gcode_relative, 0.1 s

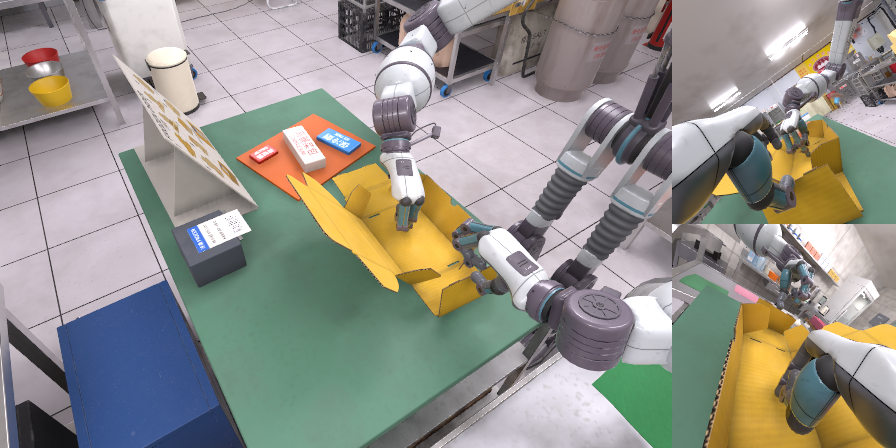R 602 -94 20, 15 19 -97, 45 86 24, 0, tips 29 54 100, 28 49 149, 8 54 93. L 609 92 103, 2 -61 -79, -2 79 -61, 30, tips 22 -26 142, 22 -98 145, 9 -55 93. Base. Camera 1068 398 731, -35 -60 -72, -86 52 -1

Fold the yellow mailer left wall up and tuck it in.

T1 G91 G1 X0.0 Y0.0 Z0.0 A0.0 B0.0 C0.0 S0.5
T1 M100 (index) -1.6 2.5 2.0
T2 G91 G1 X0.0 Y0.0 Z0.0 A0.0 B0.0 C0.0 S43.7
T2 M100 (thumb) 0.0 1.7 0.5
